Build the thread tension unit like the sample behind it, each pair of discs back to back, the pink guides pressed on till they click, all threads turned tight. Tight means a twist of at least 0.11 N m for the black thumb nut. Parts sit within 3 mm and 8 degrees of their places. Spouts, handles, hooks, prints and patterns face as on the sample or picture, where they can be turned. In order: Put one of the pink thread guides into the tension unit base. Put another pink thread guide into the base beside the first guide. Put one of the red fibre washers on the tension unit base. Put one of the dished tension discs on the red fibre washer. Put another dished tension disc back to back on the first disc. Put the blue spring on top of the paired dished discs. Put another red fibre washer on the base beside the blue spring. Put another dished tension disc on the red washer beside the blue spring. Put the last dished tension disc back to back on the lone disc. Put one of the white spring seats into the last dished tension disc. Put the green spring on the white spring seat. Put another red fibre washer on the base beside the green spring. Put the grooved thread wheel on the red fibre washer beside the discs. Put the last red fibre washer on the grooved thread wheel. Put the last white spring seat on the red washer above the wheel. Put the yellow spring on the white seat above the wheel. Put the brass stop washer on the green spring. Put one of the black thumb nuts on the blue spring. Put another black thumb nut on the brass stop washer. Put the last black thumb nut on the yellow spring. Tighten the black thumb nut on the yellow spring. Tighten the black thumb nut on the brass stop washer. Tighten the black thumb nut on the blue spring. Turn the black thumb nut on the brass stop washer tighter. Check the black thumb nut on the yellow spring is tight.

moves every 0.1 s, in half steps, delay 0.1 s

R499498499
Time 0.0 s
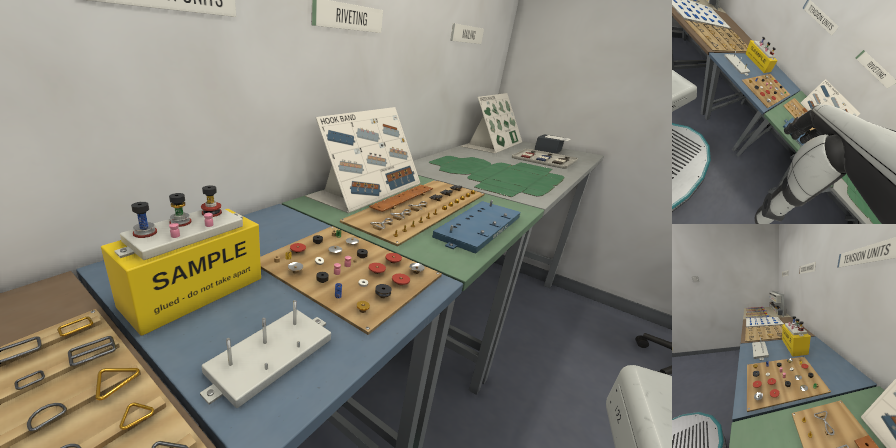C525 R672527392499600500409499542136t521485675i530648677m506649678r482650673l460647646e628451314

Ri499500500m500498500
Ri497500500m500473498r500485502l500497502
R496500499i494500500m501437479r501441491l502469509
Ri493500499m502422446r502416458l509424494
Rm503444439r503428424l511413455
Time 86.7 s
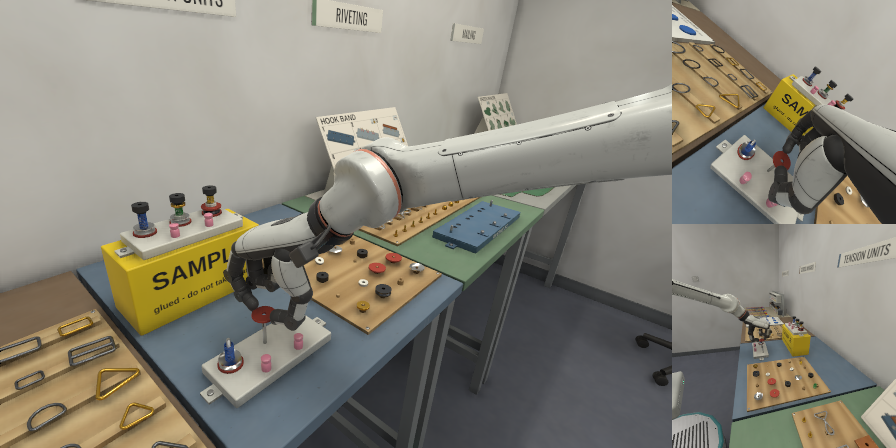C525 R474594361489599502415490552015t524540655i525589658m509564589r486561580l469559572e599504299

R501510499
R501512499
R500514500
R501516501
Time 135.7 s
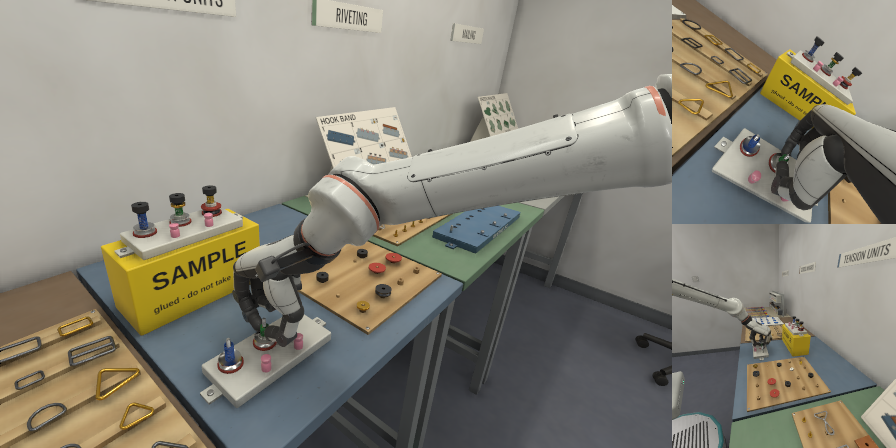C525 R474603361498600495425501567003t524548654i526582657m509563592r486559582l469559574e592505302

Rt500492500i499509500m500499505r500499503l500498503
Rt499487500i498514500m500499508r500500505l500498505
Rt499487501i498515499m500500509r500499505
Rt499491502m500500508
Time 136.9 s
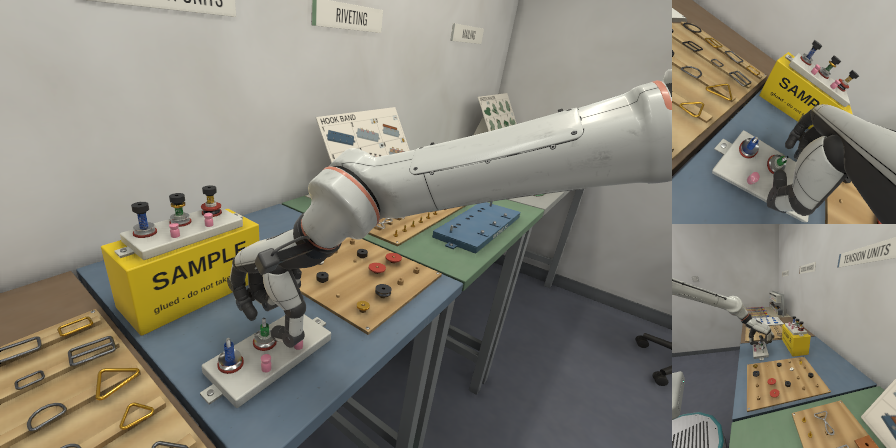C525 R475597361498600495425501566027t524533655i523600656m509562605r486558593l469556583e594505302

R535456539500494500500r500499501l501499501
R551478560500492500500
R563494573500490500500l500499501
R566500579501488499500
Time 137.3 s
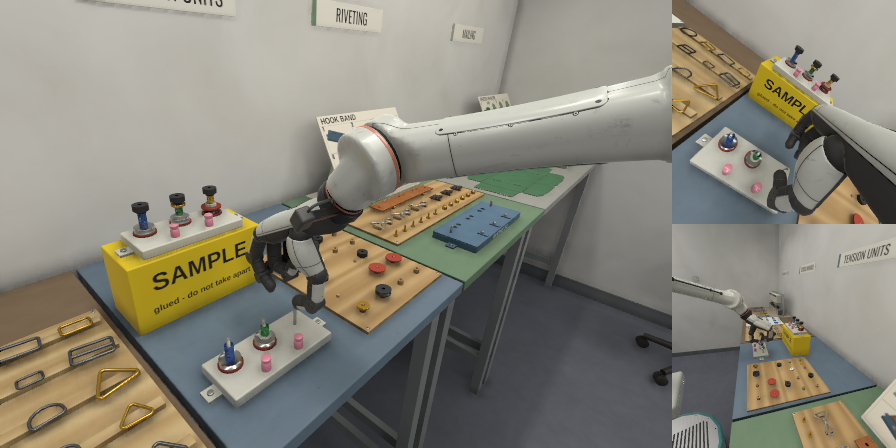C525 R484592373498600495421501562027t524533655i523600656m509562605r486557594l470555584e598504301

R566502579501486499500
R566504579504486498500
R566502579504486498500
R566502576503486497500
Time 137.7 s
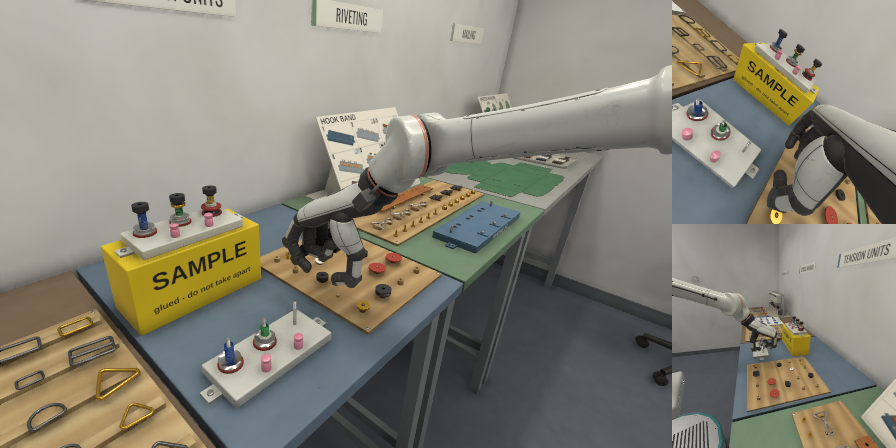C525 R498592391498600497415500553027t524533655i523600656m509562605r486557594l469555585e598505305

R568502577504486498500
R566502579503486500500
R565502577501486499500
R565504574503488497500
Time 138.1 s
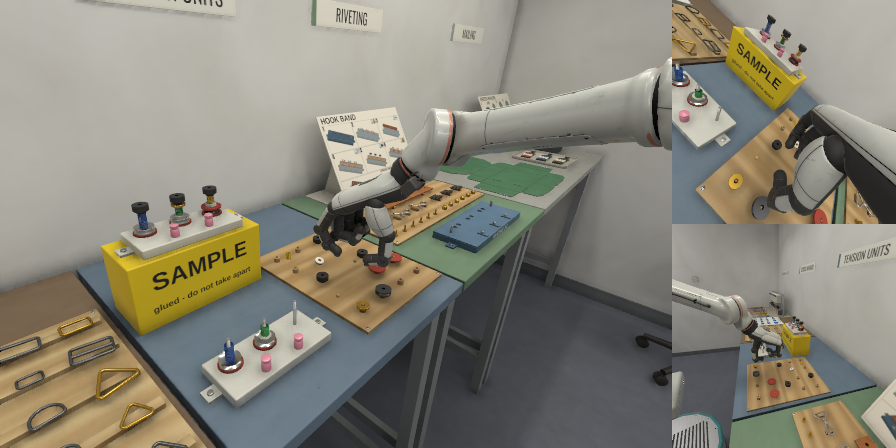C525 R513593408499600498410500544027t524533655i523600656m509562605r486557594l469555585e597506313

R559510566503490497500
R550518558501492499500
R536524541501494499500
R519524520
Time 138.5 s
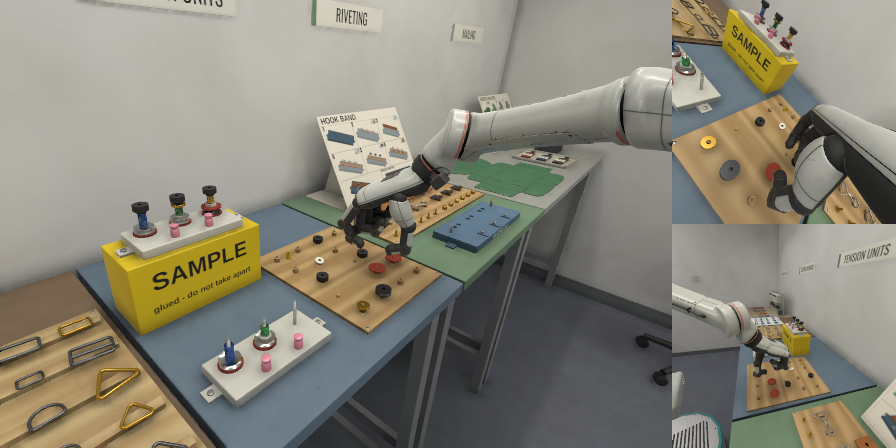C525 R524597421500600499407500537027t524533655i523600656m509562605r486557594l469555585e596509322

R506516505
R501506499
R500500497
hold
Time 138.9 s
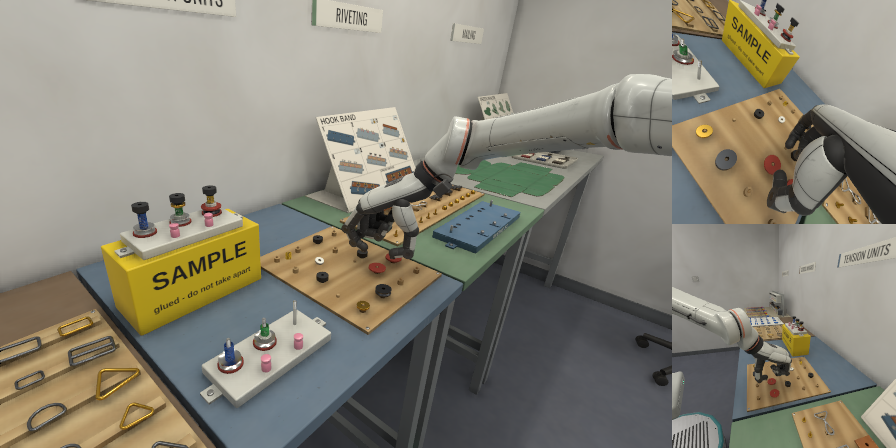C525 R524599422500600499407501537027t524533655i523600656m509562605r486557594l469555585e595509323

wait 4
R500498497
hold
hold
hold
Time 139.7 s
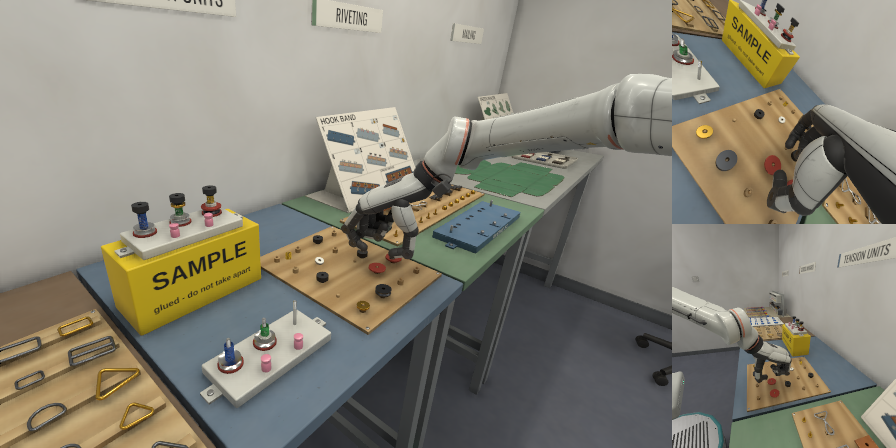C525 R524599422500600499407501537027t524533655i523600656m509562605r486557594l469555585e595509322

R501510496
R498524493
R498530493
R501526496
R501520499
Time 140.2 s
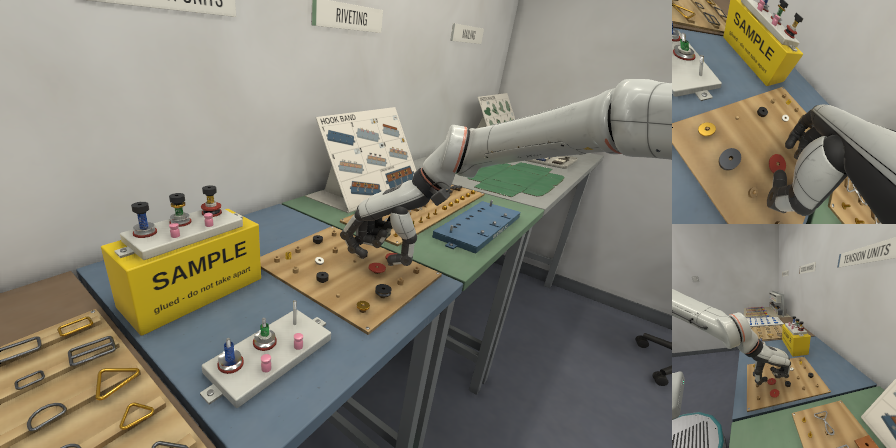C525 R524604421500600499407501537027t524533655i523600656m509562605r486557594l469555585e595509323

R501514499
R501506499501498501500
R501500499
hold
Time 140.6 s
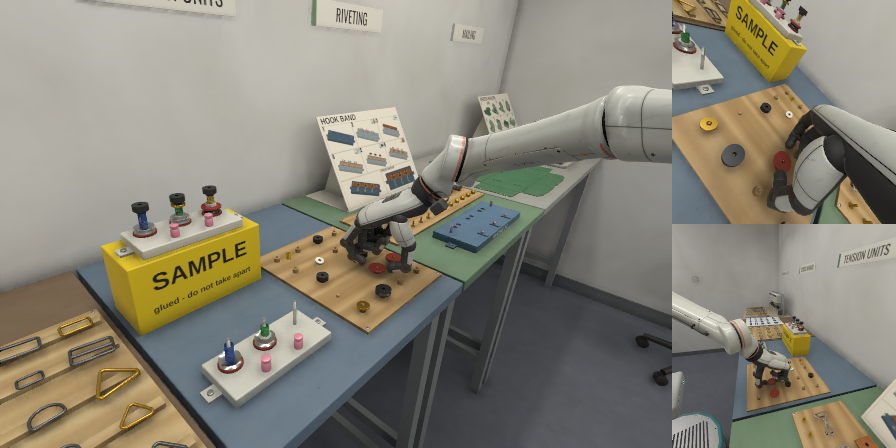C525 R524607421500600500407500537027t524533655i523600656m509562605r486557594l469555585e595509324

hold
Rt500507500i500496500
hold
Ri501496500
Rt501502500i501496500
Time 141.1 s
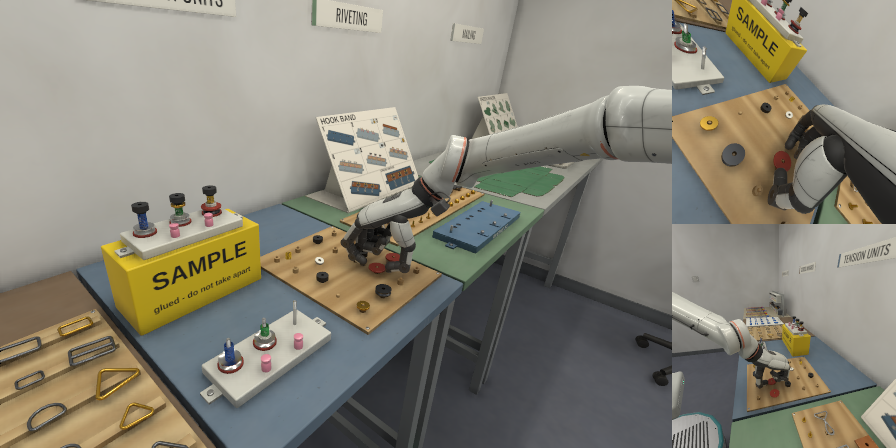C525 R524607421500600500407500537020t524539655i524597656m509562605r486557594l469555585e595509324

Ri500496501
Rt500501500i500496501
Rt500502500i500495500
Rt500503500i501495500
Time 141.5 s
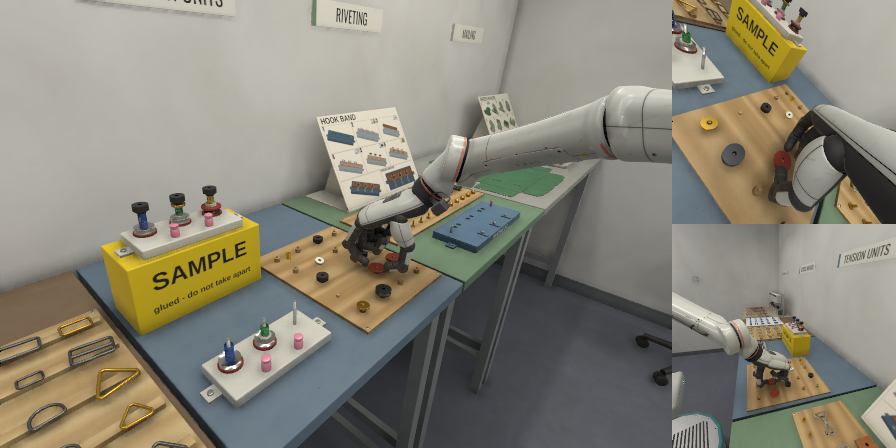C525 R524607421500600500407500537016t524540655i524593657m509562605r486557594l469555585e595509324

Rt500498500i501495500
Rt500500499i500499499
Rt500503498i500497498m500500498r500501498l501501498
Rt500506498i500497498m500499495r500500496l501501496
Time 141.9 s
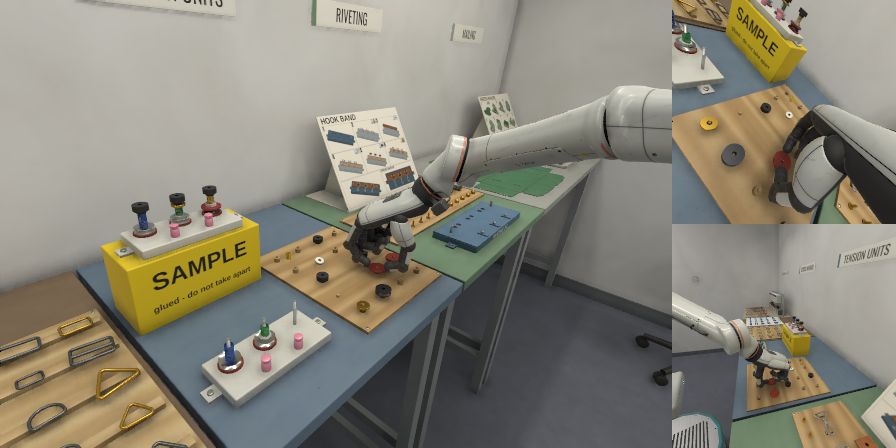C525 R524607421500600500407500537015t524539655i525589657m509562605r486557594l469555585e595509324

R501494499r500500496
R501486499t501506499i501495499m500500495r500500496l501501496
R500474500i501495498m500500495r500500496l501501496
R500462500r500500496
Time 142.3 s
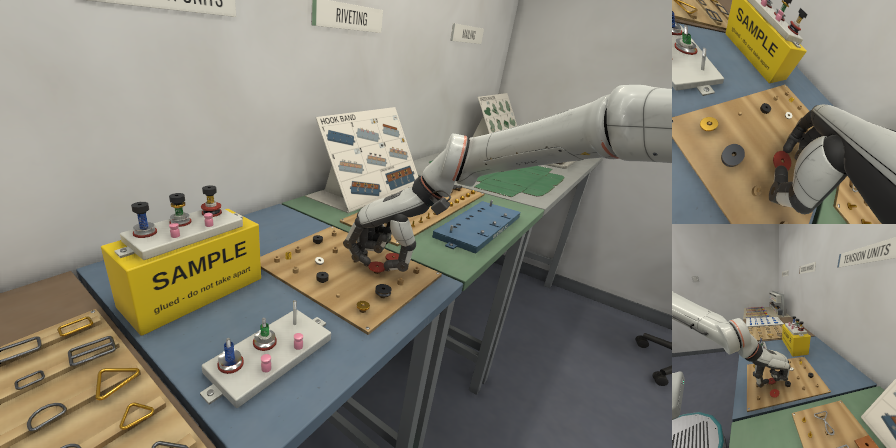C525 R524605421500600500407500537015t524540655i525590657m509562599r486557589l470557580e595509323

R494454489500502500500m500500496r500501496l500501497
R480452474500504500500m500500496r500501496l500501497
R464460454500508500500
R447478433499512499500m500501496r499501496l500501497
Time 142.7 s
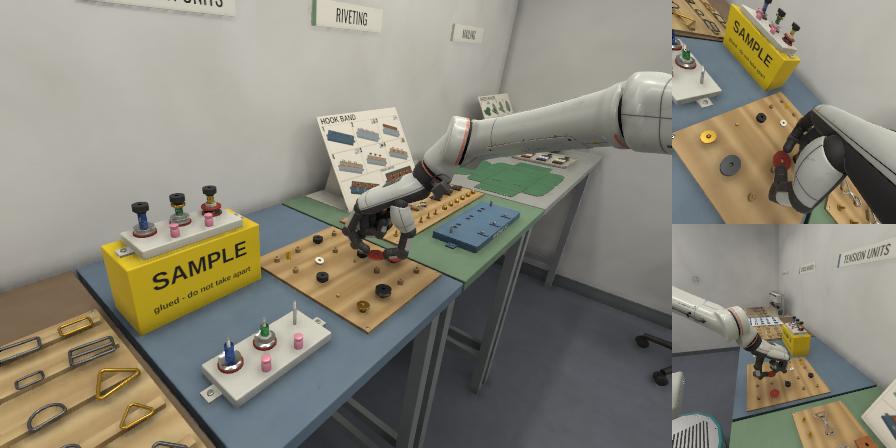C525 R521596418500600500408500539014t524540655i525590657m509562593r486558584l470558576e596507317

R436488421500516500500
R432492417500518500500
R436492418500518500500m500502498r500502498l500501499
R435494420500518500500
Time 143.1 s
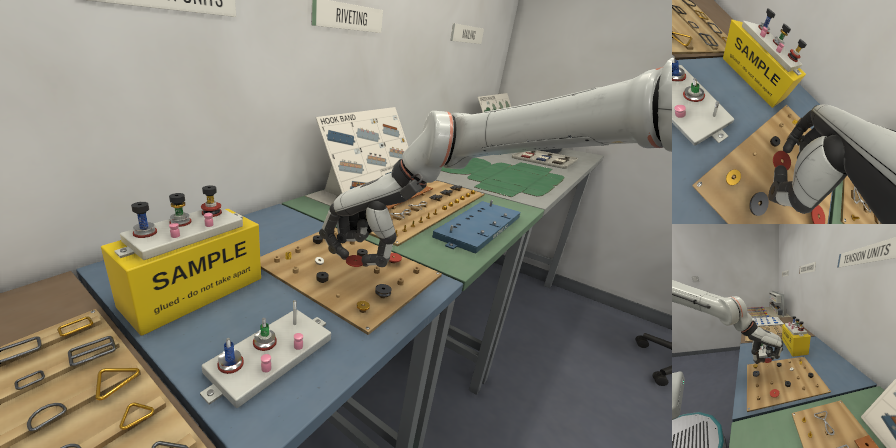C525 R507593401500600499414501550015t524540655i525590657m509563590r486558581l469559573e598505306

R433494419500518500500
R435494420500518500500
R439494424500516503500
R448494435500512503500
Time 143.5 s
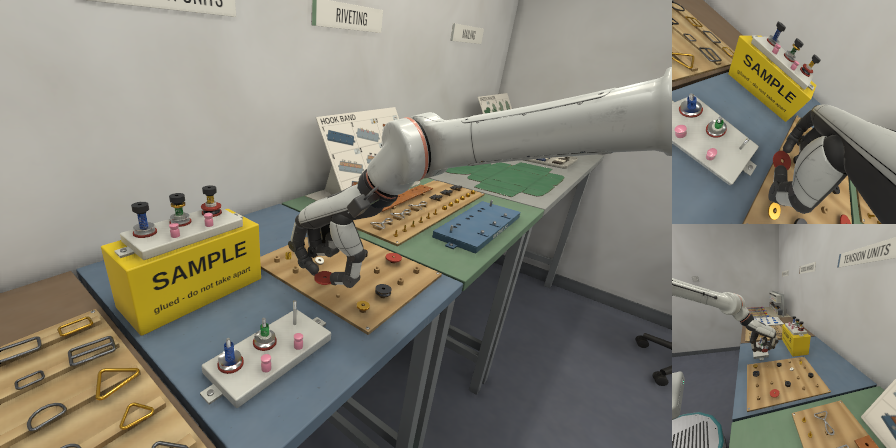C525 R493592383501600500421501562016t524540655i525590657m509564589r486560580l469560573e599504301

R461496451499508501500
R473496467499506501500
R485498481
hold
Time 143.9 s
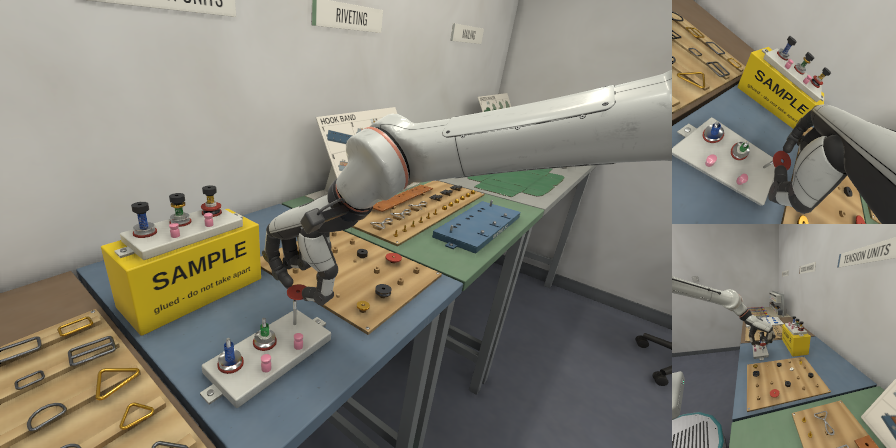C525 R485592373500600500425500566016t524540655i525590657m509564589r486560580l469560573e598504301

hold
hold
R501498499
R501500499497500500500
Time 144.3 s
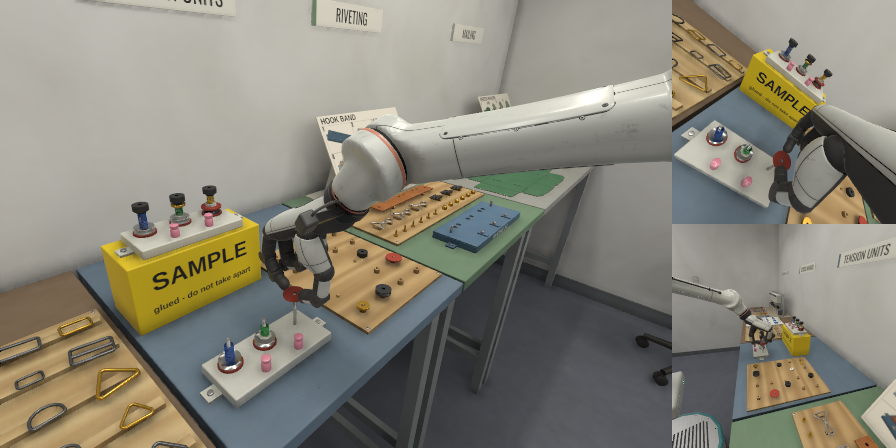C525 R484592373500600500425500566016t524540655i525590657m509564589r486560580l469560573e598504301

R503504500493500502500
R503508503492500503500
R501510501494500503500
R500512500
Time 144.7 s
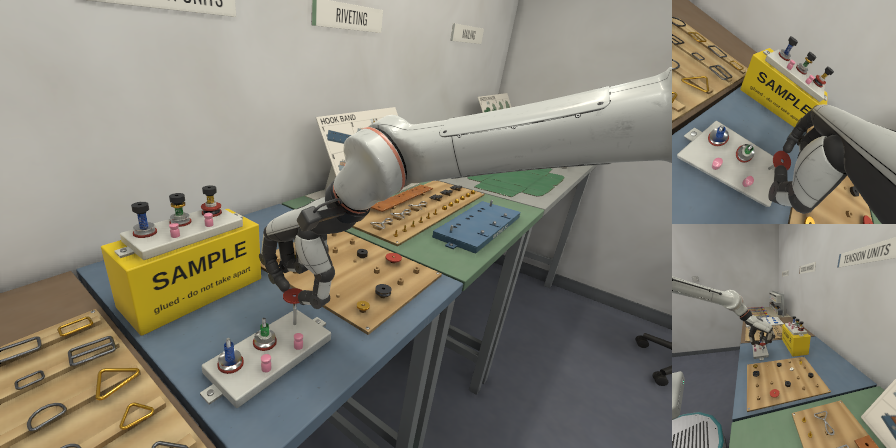C525 R484593373499600495425502566016t524540655i525590657m509564589r486560580l469560573e597504301

R501512499
R503512500
R503514500
R501516499
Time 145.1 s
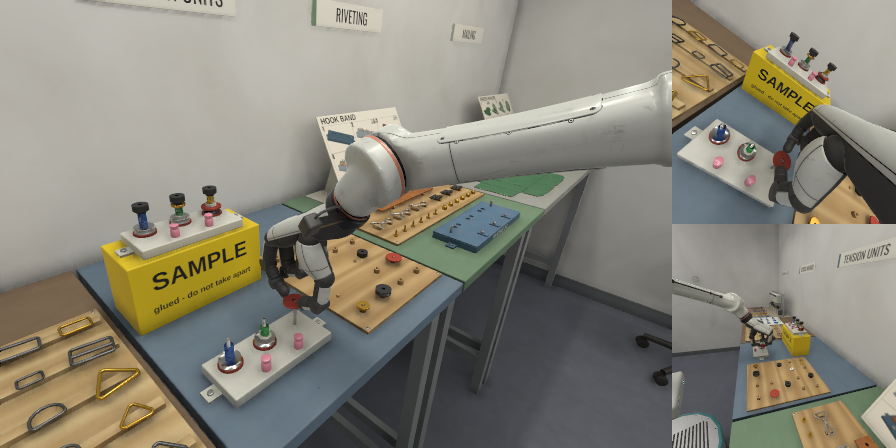C525 R484596373499600495425502566016t524540655i525590657m509564589r486560580l469560573e597505302

R501522499
R500526500
R503530500
R501528499
